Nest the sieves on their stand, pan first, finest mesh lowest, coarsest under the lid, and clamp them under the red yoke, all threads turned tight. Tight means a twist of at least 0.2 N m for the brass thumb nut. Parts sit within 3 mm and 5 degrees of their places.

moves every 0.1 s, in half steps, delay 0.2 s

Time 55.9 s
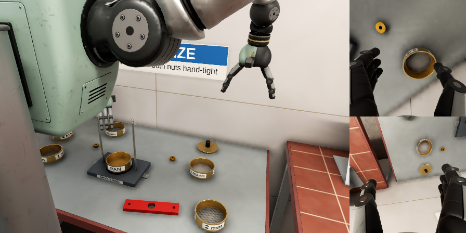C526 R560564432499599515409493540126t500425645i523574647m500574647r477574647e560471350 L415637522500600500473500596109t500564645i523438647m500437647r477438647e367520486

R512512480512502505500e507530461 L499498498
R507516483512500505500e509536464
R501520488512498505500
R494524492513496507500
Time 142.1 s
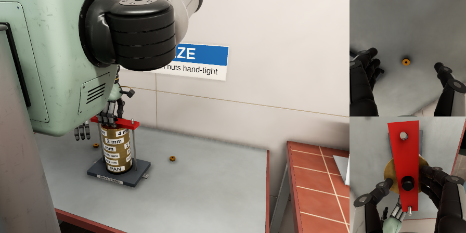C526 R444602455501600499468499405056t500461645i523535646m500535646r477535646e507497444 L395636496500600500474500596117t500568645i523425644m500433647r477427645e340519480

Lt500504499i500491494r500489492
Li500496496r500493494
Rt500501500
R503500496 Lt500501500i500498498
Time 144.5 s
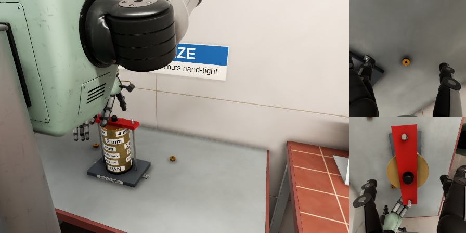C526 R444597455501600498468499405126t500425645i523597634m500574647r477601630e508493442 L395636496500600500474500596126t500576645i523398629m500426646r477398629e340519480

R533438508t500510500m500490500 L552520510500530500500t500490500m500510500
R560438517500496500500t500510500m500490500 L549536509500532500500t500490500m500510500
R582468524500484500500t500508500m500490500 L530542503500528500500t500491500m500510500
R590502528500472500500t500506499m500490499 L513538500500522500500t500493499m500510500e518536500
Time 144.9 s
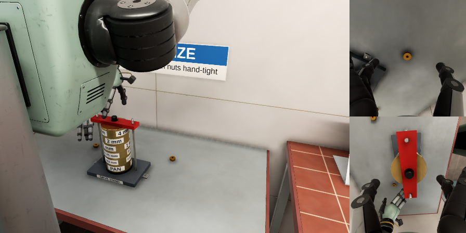C526 R448586457501600498468499405110t500435646i523602630m500563647r477602629e515486438 L404640499500600500491500600111t500566646i523398629m500437647r477398629e351522483

R594522531502466499500t500506499m500489499 L501522497500512500500t500494499m500511500
R594528531503464501500t500506499m500489500 L496506497t500494499m500511500
R592532527503462501500t500507500m500489501e549508473 Lt500493500m500511500
R592538527502462499500t500508500m500489500 Lt500492500m500511500
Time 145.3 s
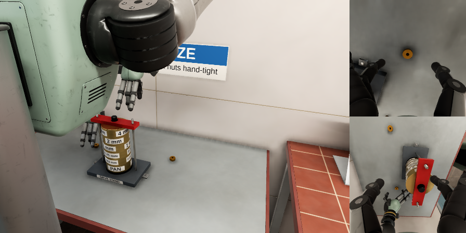C526 R470588464501600499492499400087t500444645i523603629m500548646r477602629e528486432 L407646499500600499505501600087t500557645i523398629m500452647r477398629e352527483

R588546527502462499500t500509500m500488500 Lt500491500m500512500
R579558523500462500500t500509500m500488500 Lt500491500m500512500
R566572520502464499500t500509500m500489500 Lt500491500m500511500
R555584515503464501500t500509500m500495500 Lt500491500m500505500
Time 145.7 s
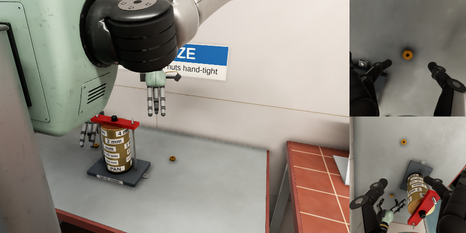C526 R489598471501600499520499402065t500452645i523603629m500535647r477602629e536490428 L407646499500600500504500600065t500548645i523398629m500465647r477398629e352527483

R539592510503462501500t500509500m500496500 Lt500491500m500504500
R527596504502462499500t500509500e499572516 Lt500491500
R513598500502462499500t500510500m500498500e496576515 Lt500490500m500502500
R504600498503464501500t500503499m500495499e493582513 Lt500498499m500505499
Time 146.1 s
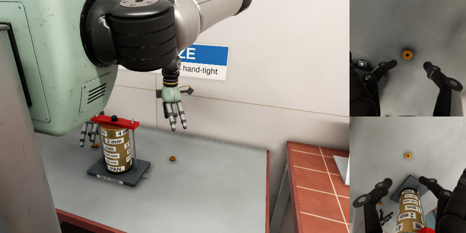C526 R498618474501600499547499412048t500462645i523603629m500528647r477602629e538502429 L407646499500600500504500600049t500538645i523398629m500472647r477398629e352527483

R501600497503464501500t500510498i500498502m500483495r500496503e490584512 Lt500490498i500503503m500517495r500504503
R501592497503466501500t500502500i500499500m500501500r500501500e491582505 Lt500497500i500499500m500499500r500499500
R501572497500472500500t500501500m500502501r500501499e491574500 L501498497m500496501r500499499
R501550497500480500500t500501501i500502498m500508502e496560496 Lt500498501i500499499m500492502
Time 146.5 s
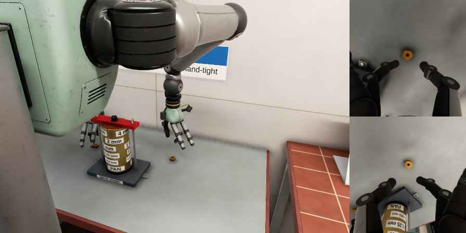C526 R499637474500600500567500425032t500469644i523602630m500519644r477600631e537519431 L407646499500600500504500600032t500531644i523398630m500481644r477399631e352527483

R501526497502490499500i500502498 Lt500498500
hold
Li500498498
hold
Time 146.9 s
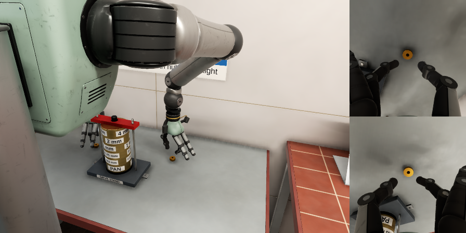C526 R499647474500600500576500435038t500471645i523599632m500526646r477602629e536527431 L407646499500600500504500600038t500529645i523399631m500474646r477398629e352527483

Ri500503498
R501498497
R501508497i500504496 L499508498
R502524495 L496524497503500501500
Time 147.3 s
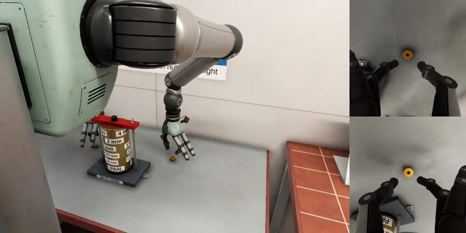C526 R499647474501600500575500434038t500471645i523600632m500526646r477602629e536527431 L407646499500600500504500600038t500529645i523399631m500474646r477398629e352527483

R504536494501502502500 L496538496
R503538496 L498540496
R503532496t500504500m500497500 L498534496t500497500i500498498m500503500
R498522496t500505500m500496500 L499524498t500495500m500505500
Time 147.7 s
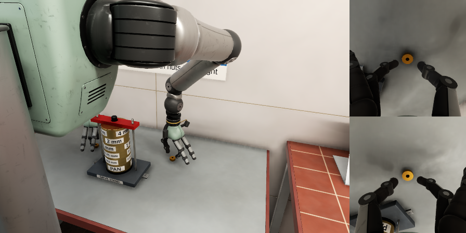C526 R499654474500600500575500434038t500471645i523602629m500526646r477602629e535532430 L406654499499600500504500600038t500529645i523399631m500474646r477398629e354531483

R499512498t500505500m500496500e495520498 L499514498
Rt500505500m500496500e498516496 Lt500495500m500505500
R501500497t500505500m500496500 Lt500495500m500504500
Rt500505500m500496500 Lm500504500
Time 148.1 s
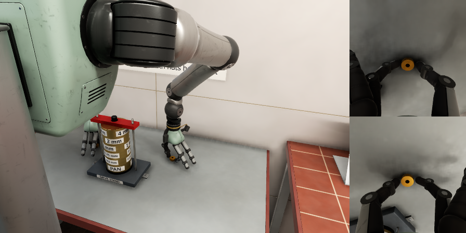C526 R499657473500600500575500434028t500476645i523602629m500522646r477602629e535535430 L406657499499600501504499600028t500524645i523400631m500479646r477398629e355534482

Rt500505500m500496500 Lt500496500m500504500
Rt500501500m500499500 Lt500496500m500505500
Rt500505498i500498502m500492497r500499501 Lt500497499i500498498m500504498r500501501
Rt500510496i500495504m500485494r500495504 Lt500493497i500501500m500511495r500503503
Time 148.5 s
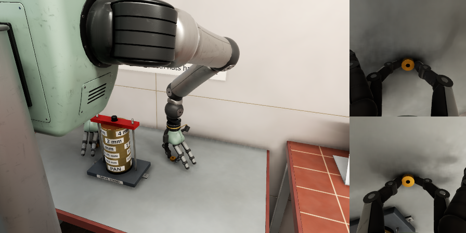C526 R499657474500600500575501434023t500480645i523602629m500520647r477602629e535535430 L406657499499600501504499600022t500521645i523400631m500482647r477398629e355534482

Rt500513495i500494505m500481492r500494505 Lt500488495i500504503m500518492r500506505
Ri500494505m500482493r500494505 Li500506505m500518493r500506505
Ri500494505m500482493r500494505 Lt500488496i500505504m500518493r500506505
Ri500493505r500493505 Li500503502r500506505
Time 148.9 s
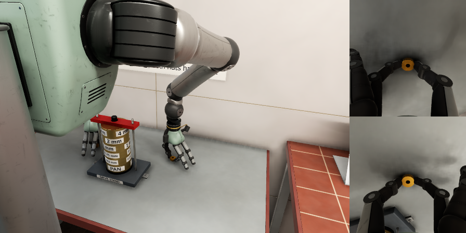C526 R499657474500600500575501434019t500481645i523597634m500518646r477597634e535535430 L406657499499600501504499600019t500519644i523406637m500483646r477402633e355534482

Ri500493504r500493504 Li500503502r500507505
Ri500493504r500493504 Lt500489496r500507504
R499498498i500493504r500493504 Li500503502r500507504
Ri500493504r500493504 Lr500507504
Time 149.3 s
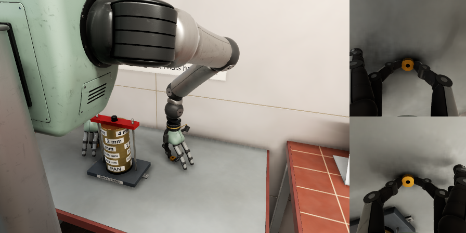C526 R499657474500600500575501434019t500481645i523588639m500518646r477588639e535535430 L406657499499600501504499600019t500519644i523410639m500483646r477410639e355534482

Ri500493504r500493504 Lr500507504
Ri500493503r500493503
R501494497 L501494497r500504502
R501472497500498500500 L501472497
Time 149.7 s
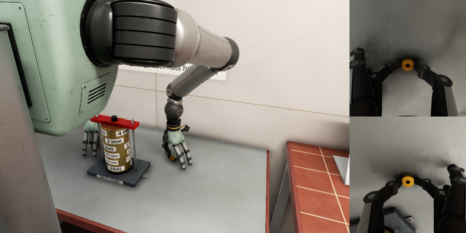C526 R499657474500600500575501434019t500481645i523580644m500518646r477580644e534535430 L406657499499600501504499600019t500519644i523413641m500483646r477418643e355534482

R499448498500494500500 L499446498500498500500r500503501
R499424498500482500500 L499418498500490500500
R501408497500470500500 L499402498500482500500e474442502
R499400498500466500500 L502392499500478500500
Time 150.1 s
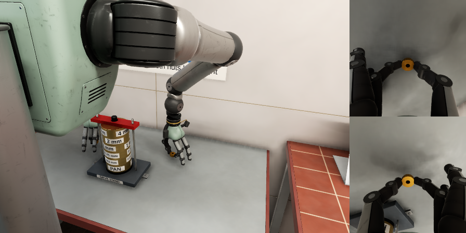C526 R499645474500600501581501441019t500481645i523577645m500518646r477577645e538528429 L406644499500600501499499600019t500519644i523413641m500483646r477422645e351528483

R498400496500464500500 L501390497500478500500
R493400495500462500500 L501390497500478500500
R486404489500464500500 L499392498500478500500
R476406483500464500500e496434497 L501390497500478500500
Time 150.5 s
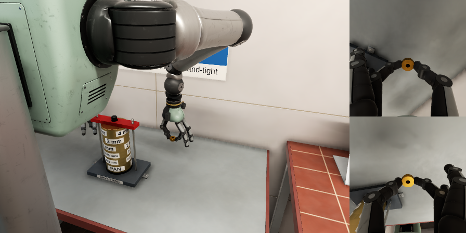C526 R499626473500600501592500462019t500481645i523577645m500518646r477577645e542513428 L406624499500600501485499599019t500519644i523413641m500483646r477422645e344516482

R468410476498464501500e494434496 L503392492500478500500e495434494
R458416470498462501500 L511394481500478500500e508424494
R450422463500462500500 L519398466501478502500e514418493
R443430457500464500500 L528414445499478503500e523420493
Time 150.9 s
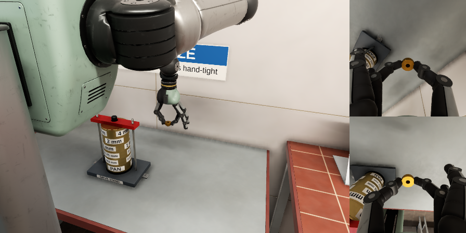C526 R490605468500600500600500492019t500481645i523577645m500518646r477577645e541499426 L407598496500600501467499594019t500519644i523413641m500483646r477422645e341502479

R437438456500464500500 L535430428498480501500e530432494
R432446454500464500500 L541452417500478500500e533456499
R430450450498464501500 L546470409500478500500e544474507
R430452450498464501500 L549484406499478498500e553486511
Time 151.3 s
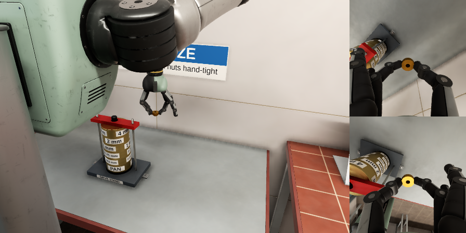C526 R478593459500600501599500516019t500481645i523577645m500518646r477577645e536489427 L414585483500600501454499589019t500519644i523413641m500483646r477422645e346487478

R434456455500466500500 L547492411499480498500
R447464462500474500500 L535496428500484500500
R463474472501482502500 L525498452500490500500
R481486485499490503500 L512498476
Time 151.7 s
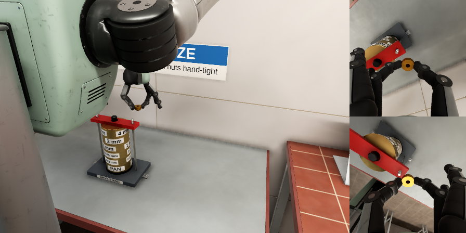C526 R465584450501600500592499540019t500481645i523577645m500518646r477577645e528482430 L423583464499600501442499581019t500519644i523413641m500483646r477422645e358484480

R493496495498496501500 L504498491
hold
hold
R501516497 L501516497
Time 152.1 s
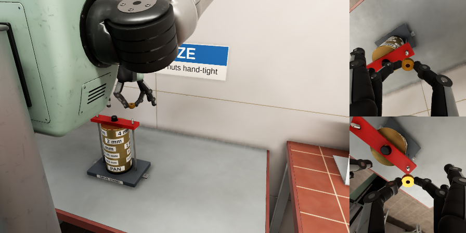C526 R462583448500600500590500544019t500481645i523577645m500518646r477577645e527481430 L424583462499600501440499580019t500519644i523413641m500483646r477422645e361484481

R501534497m500483494 L503532496m500517494
R499540498 L505538497
R500534500t500511496m500484495 L504532500t500490496m500516494
R499526498 L502524499
